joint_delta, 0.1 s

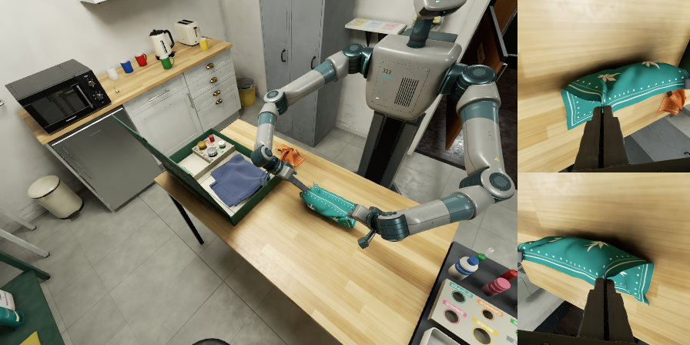R joints 75 29 -79 64 -62 88 -139, 653 -115 121, -37 54 -76, -24 -84 -48, 2. L joints 71 28 -71 65 -68 91 -137, 653 107 121, -37 -54 -75, 24 -84 48, 2. Torso joints 743. Base. Camera 1224 244 978, -45 -50 -74, -66 75 -11

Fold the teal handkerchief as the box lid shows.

R502536489594475461538499 L500536481594489458534498 B500500500
